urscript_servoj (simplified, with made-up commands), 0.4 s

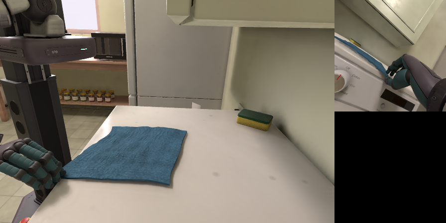R joints 98 103 51 76 32 56 -143, 477 -295 857, 74 35 -58, 52 25 81, 10, tips 15 32 124, 21 57 126, 4 57 125, -13 54 122, -28 58 109. Torso joints 773. Camera 814 -469 1135, -42 82 -39, 88 47 3
servoj([1.7079, 1.7956, 0.8981, 1.3280, 0.5666, 0.9749, -2.4945])
rq_move(228)
set_thumb([0.015, 0.032, 0.124])
set_index([0.021, 0.057, 0.126])
set_middle([0.004, 0.057, 0.125])
set_ring([-0.013, 0.054, 0.122])
set_little([-0.028, 0.058, 0.109])
set_torso([0.773])

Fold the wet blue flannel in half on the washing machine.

servoj([1.7148, 1.7864, 0.8986, 1.3368, 0.5666, 0.9754, -2.4904])
rq_move(255)
set_thumb([0.015, 0.039, 0.124])
set_index([0.021, 0.046, 0.125])
set_middle([0.004, 0.049, 0.125])
set_ring([-0.013, 0.047, 0.121])
set_little([-0.027, 0.049, 0.109])
